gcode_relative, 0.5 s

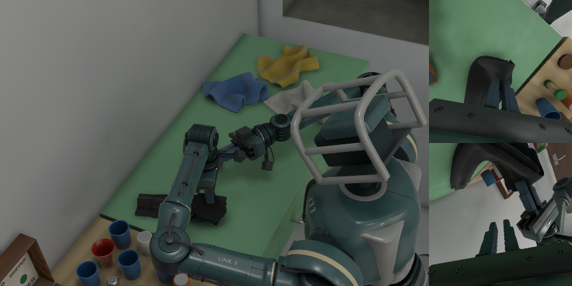R 450 -91 922, 53 85 0, -81 50 31, 13. L 418 10 887, -1 1 -100, -35 94 1, 7. Base. Camera -222 990 2174, 39 -62 -68, -88 -46 -8

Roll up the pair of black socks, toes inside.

T2 G91 G1 X8.0 Y0.2 Z16.4 A-0.2 B-0.4 C19.1 S6.1
